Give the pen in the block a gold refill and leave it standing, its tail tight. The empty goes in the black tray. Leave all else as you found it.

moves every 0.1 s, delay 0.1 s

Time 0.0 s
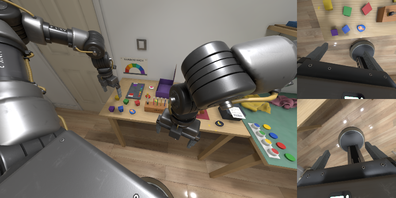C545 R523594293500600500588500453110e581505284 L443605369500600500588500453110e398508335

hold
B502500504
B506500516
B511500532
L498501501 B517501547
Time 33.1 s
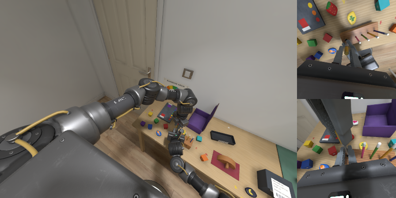C545 R554681349526550583595500470011e575639241 L554667347500600500520500402022e499573341

L500500500501557500500
L500500500500557500500
L500500499500557500500
L500499500500558500500e506483498
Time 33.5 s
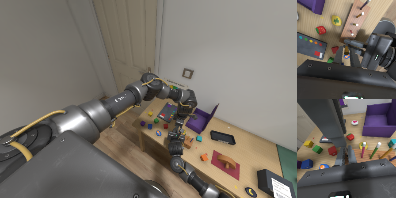C545 R554681349526550583595500470011e575639241 L553667347500600500442500419022e501567341

L500500500500558500500
L500499500500557500500e504489498
L500500499500556500500e501499500
L500500500500557500500e499501500
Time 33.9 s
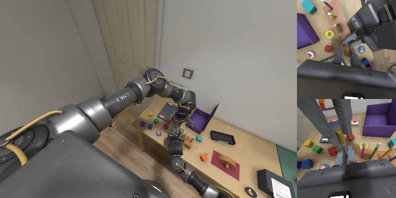C545 R554681349526550583595500470011e575639241 L553667347500600500401500489022e502563340

L500500501500557500500e499502500
L500500501500558500500
L500500500500558500500e500500500
L500500499500558500500e499500500
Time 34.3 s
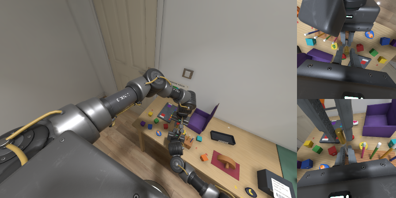C545 R554681349526550583595500470011e575639241 L553667347500600500418500557022e503562340

L499500499500557500500e499501501
L500500500500557500500e500499499
L500500500500557500500e500501500
L500500500500557500500e499501500
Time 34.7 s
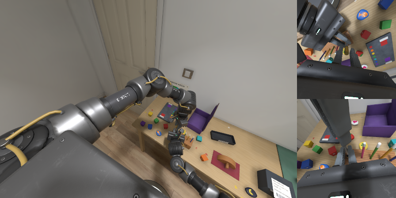C545 R554681349526550583595500470011e575639241 L553667347500600500497500600022e503563340

L500500500500558500500e500500500
L500500500500554500485e499500500
L500500500500534500500
L500500500500509500500
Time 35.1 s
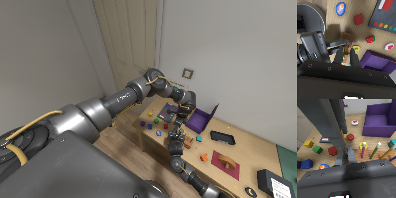C545 R554681349526550583595500470011e575639241 L553667347500600500568500573022e503563340

L500499500500478500500
L500500500500455500500
L500500500500444500500
L500500500500442500500
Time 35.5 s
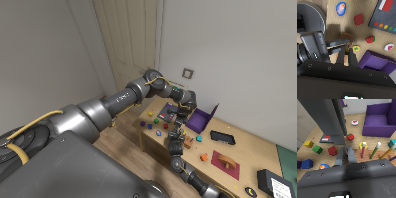C545 R554681349526550583595500470011e575639241 L553667347500600500546500589012e502565340

L500499500500443500500
L500499500500443500500
L500498500500443499500
L500498500500443499500
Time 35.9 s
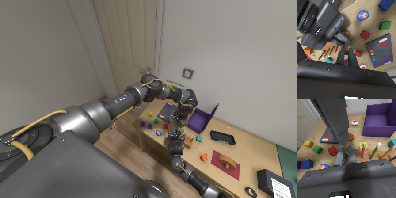C545 R554681349526550583595500470011e575639241 L553667347499600500465500594012e500571341

L500498500500443500500
L500499500500443500500
L501499500500443500500e499504499
L500499500500443499500e499499502
